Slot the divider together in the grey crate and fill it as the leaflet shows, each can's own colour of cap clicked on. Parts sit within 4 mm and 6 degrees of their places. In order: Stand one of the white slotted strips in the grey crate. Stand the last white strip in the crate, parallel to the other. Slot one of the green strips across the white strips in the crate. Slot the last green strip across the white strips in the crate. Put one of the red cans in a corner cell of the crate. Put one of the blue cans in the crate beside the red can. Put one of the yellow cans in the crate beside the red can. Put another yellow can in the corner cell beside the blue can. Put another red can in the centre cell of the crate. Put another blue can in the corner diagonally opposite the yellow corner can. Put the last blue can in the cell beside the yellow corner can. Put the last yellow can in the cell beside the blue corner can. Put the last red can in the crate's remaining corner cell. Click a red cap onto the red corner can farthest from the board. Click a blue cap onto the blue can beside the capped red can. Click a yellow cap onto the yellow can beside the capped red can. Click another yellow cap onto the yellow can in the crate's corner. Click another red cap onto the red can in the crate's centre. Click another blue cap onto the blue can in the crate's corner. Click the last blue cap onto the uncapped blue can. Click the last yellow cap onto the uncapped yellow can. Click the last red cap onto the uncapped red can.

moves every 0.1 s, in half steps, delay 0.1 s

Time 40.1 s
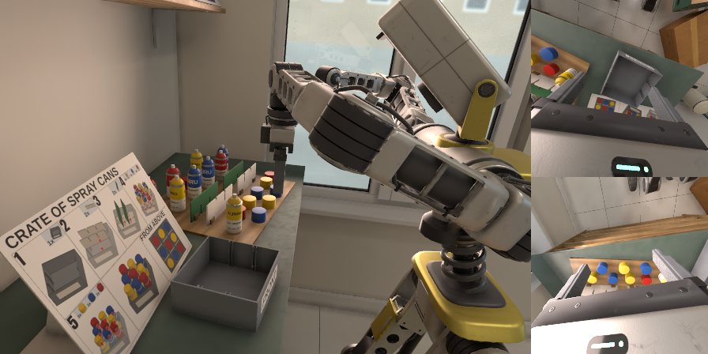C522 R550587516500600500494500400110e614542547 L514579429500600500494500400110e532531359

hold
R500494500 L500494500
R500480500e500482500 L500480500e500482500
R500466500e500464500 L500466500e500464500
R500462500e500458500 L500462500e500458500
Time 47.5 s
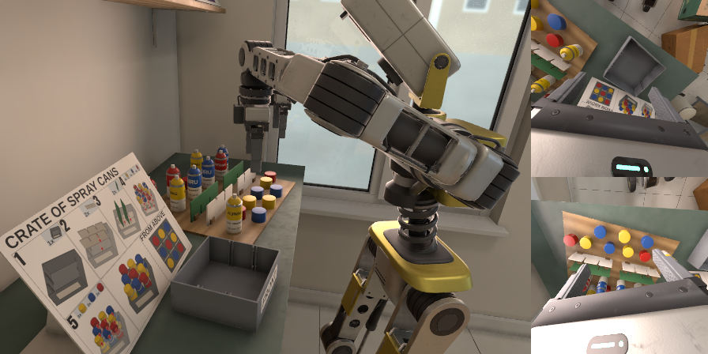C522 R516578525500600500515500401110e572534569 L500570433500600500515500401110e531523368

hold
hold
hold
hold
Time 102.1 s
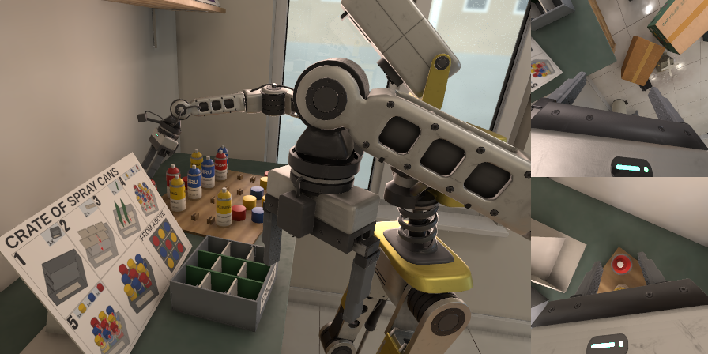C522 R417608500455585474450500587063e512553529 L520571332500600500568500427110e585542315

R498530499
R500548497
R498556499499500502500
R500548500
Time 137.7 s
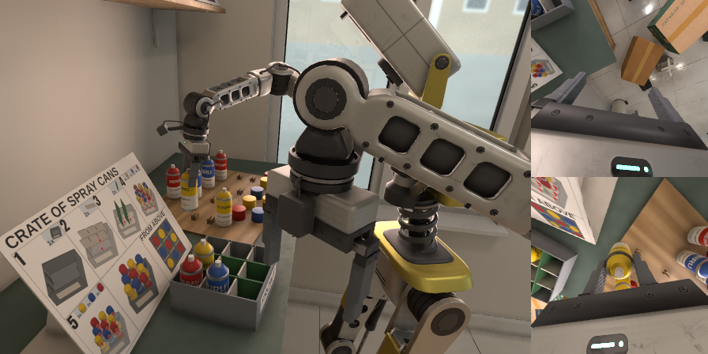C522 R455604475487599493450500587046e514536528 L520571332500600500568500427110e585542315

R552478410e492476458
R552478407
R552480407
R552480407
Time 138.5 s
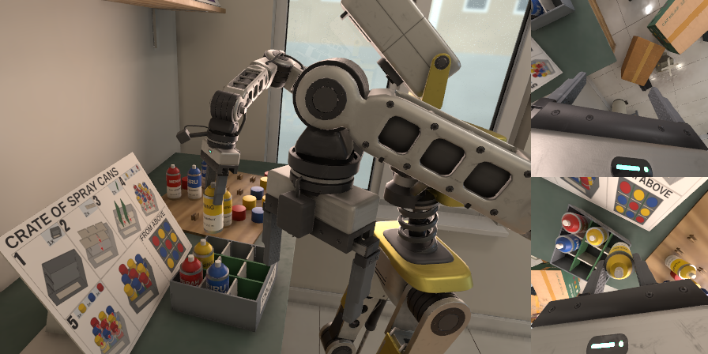C522 R478596434487599493450500587046e510527504 L520571332500600500568500427110e585542315

R552480407
R552480407
R552482410499498502500
R548488415
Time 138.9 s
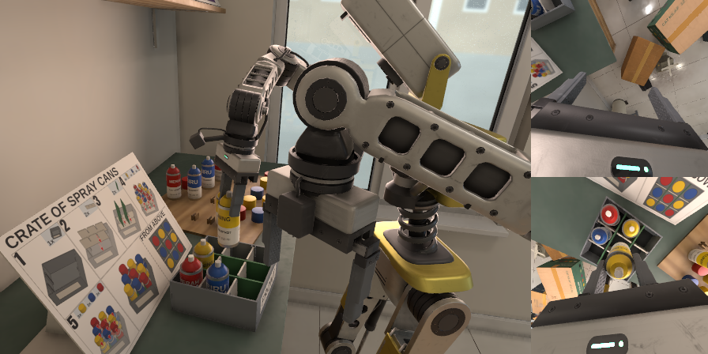C522 R490591414487599493450500587046e512523487 L520571332500600500568500427110e585542315

R544492422
R533502444
R519508469500500500500
R506506487
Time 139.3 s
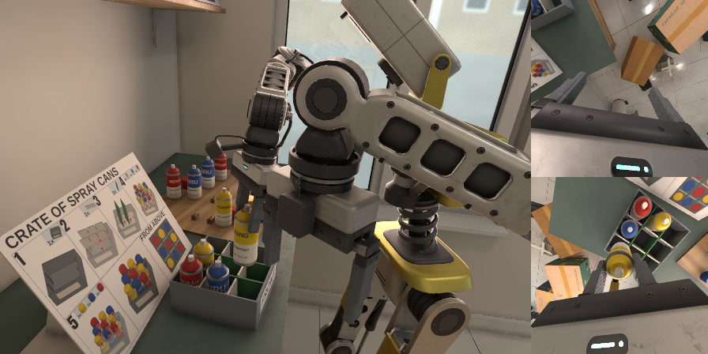C522 R499590397487599493450500586046e516524472 L520571332500600500568500427110e585542315

R500502497
hold
hold
hold
R500514500
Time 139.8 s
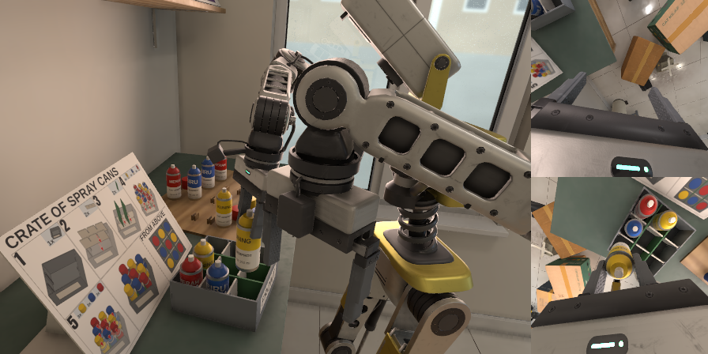C522 R500591396487599493450500586046e516525470 L520571332500600500568500427110e585542315

R497534500
R498560499
R500580500
R500590500
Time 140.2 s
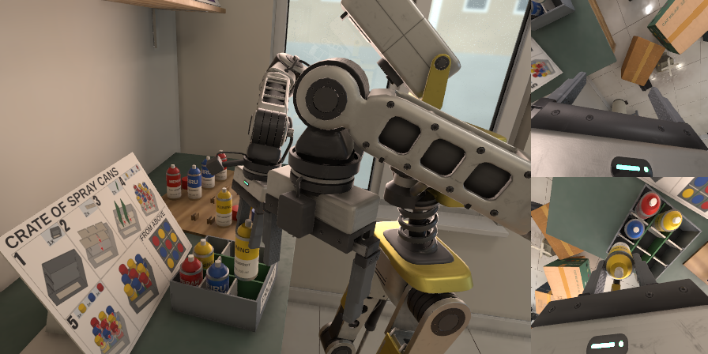C522 R500601395487599493450500586046e515530469 L520571332500600500568500427110e585542315

R500588500
R500572500
R500552500
R500536500
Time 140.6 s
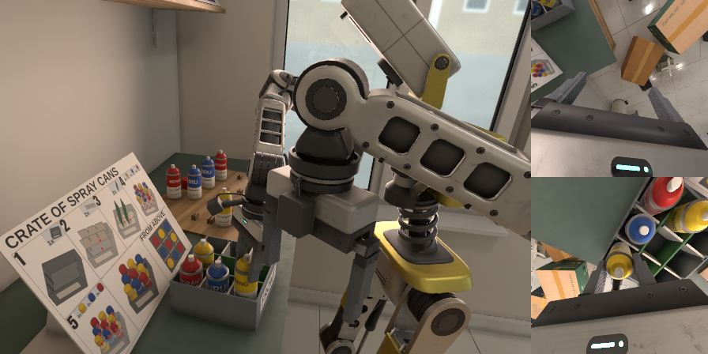C522 R499619396487599493450500586046e513539466 L520571332500600500568500427110e585542315

R502526501
R500514500
hold
hold
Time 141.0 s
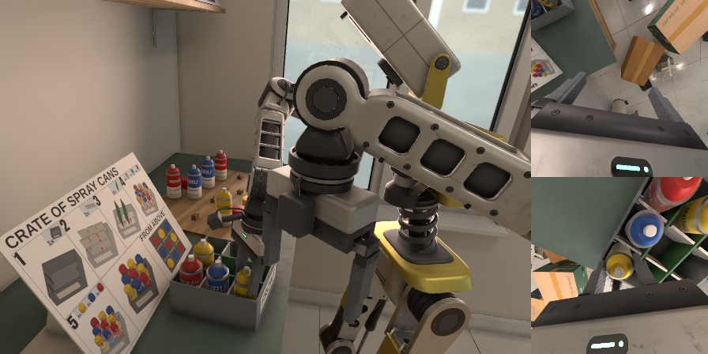C522 R500624396487599493450500586046e513541466 L520571332500600500568500427110e585542315

hold
R500502500500500500510
hold
hold
hold
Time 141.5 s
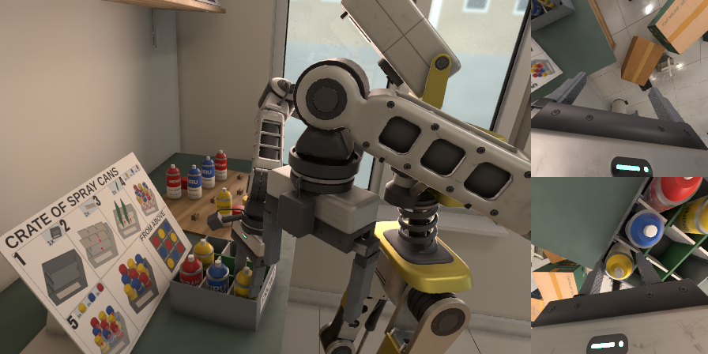C522 R500624396487599493450500586056e513541466 L520571332500600500568500427110e585542315

hold
hold
R500482500
R497460503500500500507
R490438518
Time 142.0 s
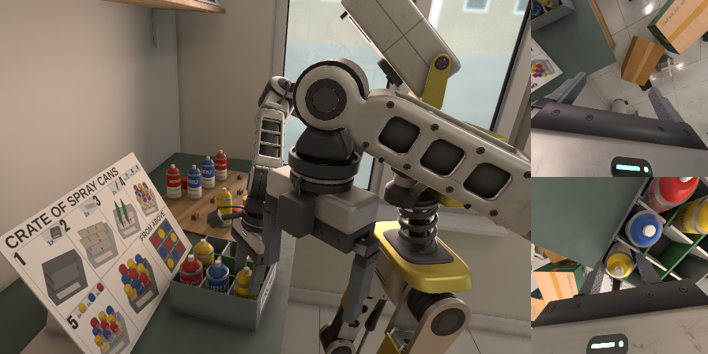C522 R499621396487599493450500586056e513540466 L520571332500600500568500427110e585542315

R481428537
R466448563500502500500e489458562
R455478585500504500500
R450496594499504502500
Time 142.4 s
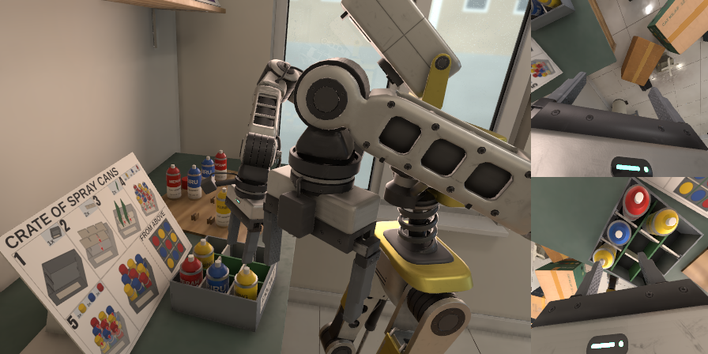C522 R494609406486599493451500587063e512532475 L520571332500600500568500427110e585542315

R448500596497504503500 L500500500
R448500596497504503500
R448500596499504502500
R448500596500504503500
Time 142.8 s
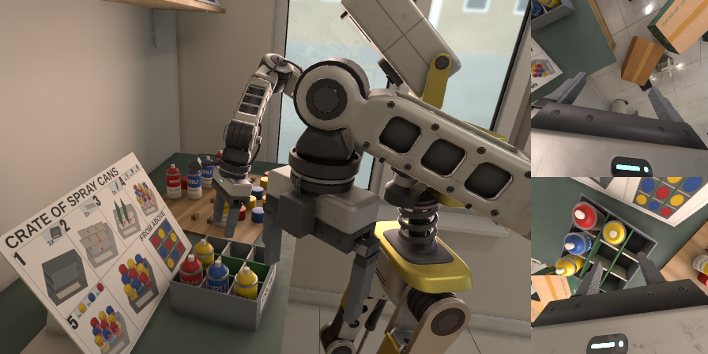C522 R481609430484598491454501589063e509529500 L520571332500600500568500427110e585542315

R448500596500506503500
R448500596500506503500e512500571
R448502596499504504500e514502568
R448500596499504504500
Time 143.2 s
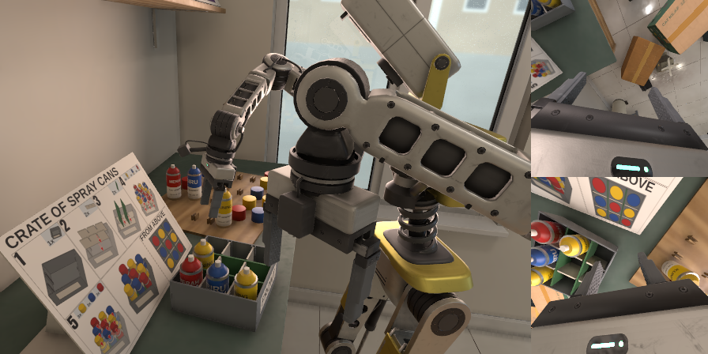C522 R470609451481598491457500590063e511530517 L520571332500600500568500427110e585542315

R448500596500506503500
R448500596500506503500
R448500596497504503500
R448500596497504503500
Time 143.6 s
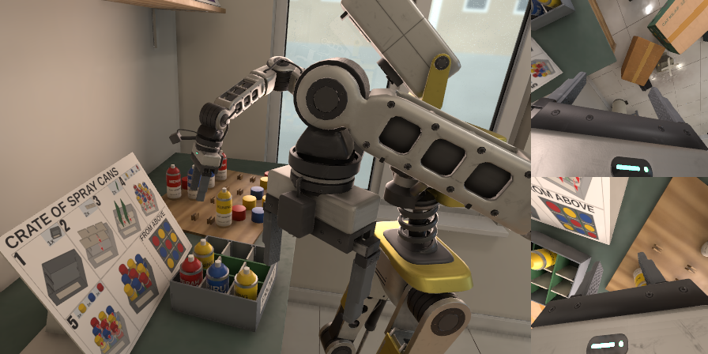C522 R460609470479597491460500592063e514532527 L520571332500600500568500427110e585542315

R448500596499506504500
R450500594e515512532
R450500594500504503500e513510525
R447500594499506504500
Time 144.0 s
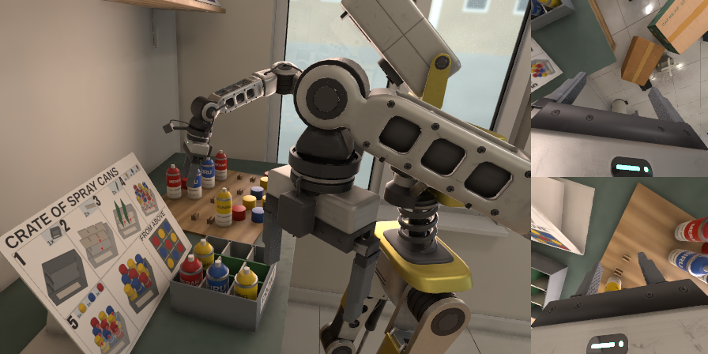C522 R449609491477597490463500593063e518537537 L520570332500600500568500427110e585542315

R447500597499506504500
R448500596500504503500
R450500594500504503500
R453500587500504503500
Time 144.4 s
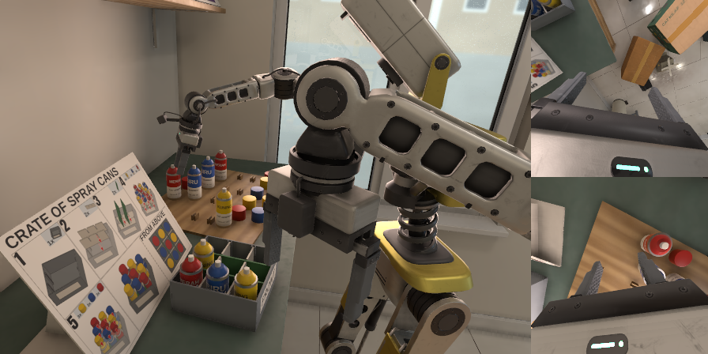C522 R436609515474596490467501594063e519543540 L520571332500600500568500427110e585542315

R460500576
R471500554
R482500532
R491498513
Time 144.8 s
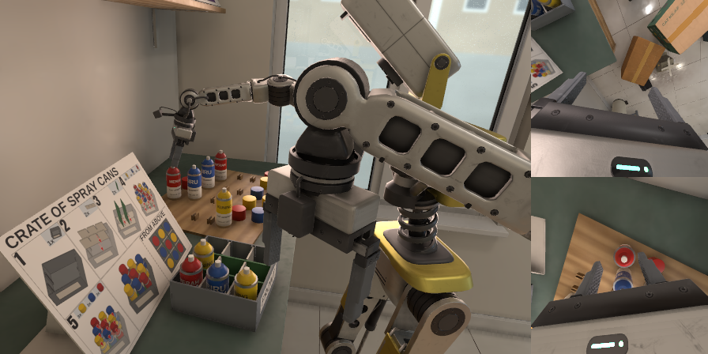C522 R430609527473596490468500595063e517546537 L520571332500600500568500427110e585542315

hold
R499500502
hold
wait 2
R498514499
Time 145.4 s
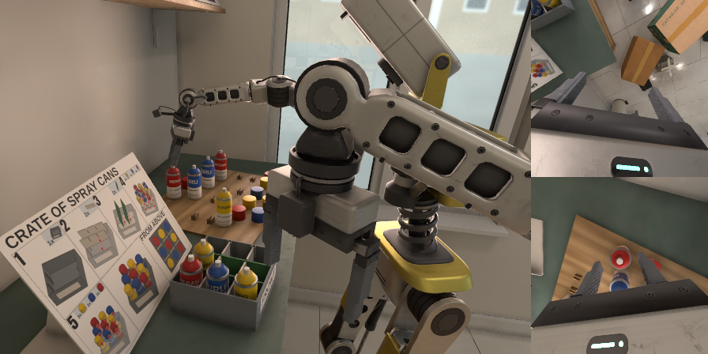C522 R429609529473596491468500595063e516547536 L520571332500600500568500427110e585542315

R498530499499500502500
R498548499
R500556500
R500548500
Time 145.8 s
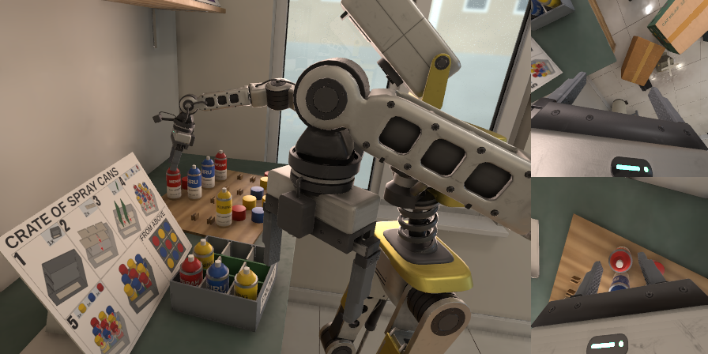C522 R429615528472596490468500595063e515550536 L520571332500600500568500427110e585542315

R500530500
R500512500
R500502500
hold
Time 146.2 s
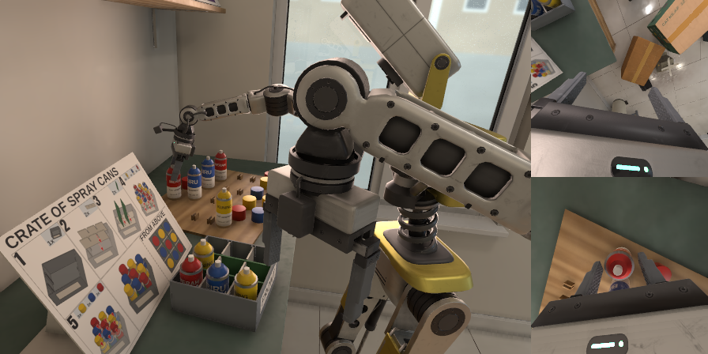C522 R429622528472596490468500595063e515554535 L520571332500600500568500427110e585542315

R500500500502500501471
hold
hold
hold
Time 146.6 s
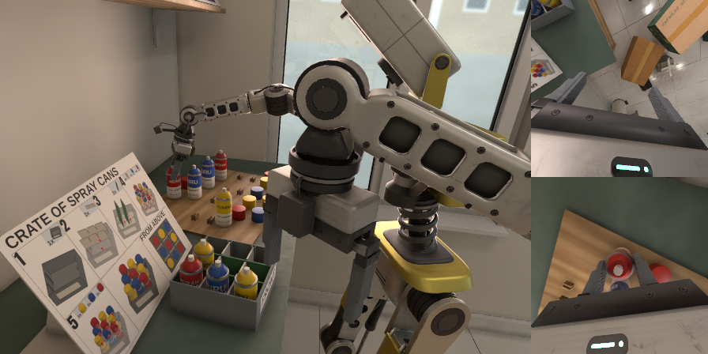C522 R429622528472595491468500595046e515553536 L520571332500600500568500427110e585542315

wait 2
R500482500
R501462496
R514442472
R529436446500498500500e521446524
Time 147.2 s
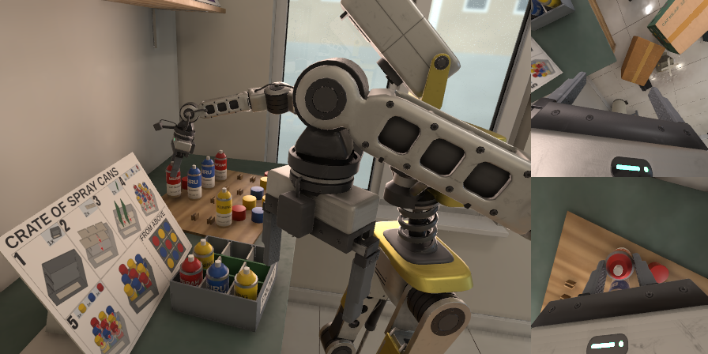C522 R429618528472595491468500595046e515551536 L520571332500600500568500427110e585542315

R542450425500496500500e521448521
R549470410498494499500e517462514
R552482404498494499500e510470506
R550482403498496499500e505472497
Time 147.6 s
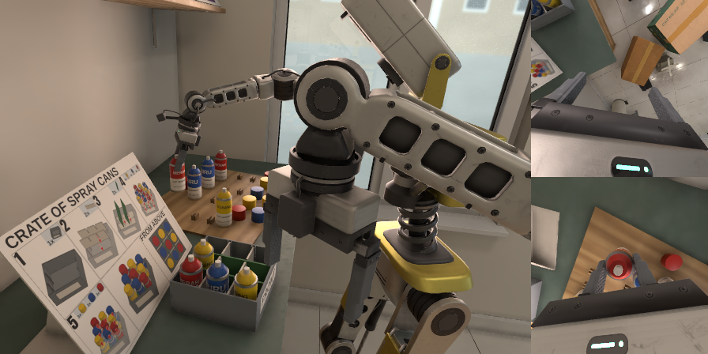C522 R439608510472595490465500594046e520539541 L520570332500600500568500427110e585542315

R552482404498496499500e501472490
R552482404500494500500
R549482405500494500500
R549482405498494499500
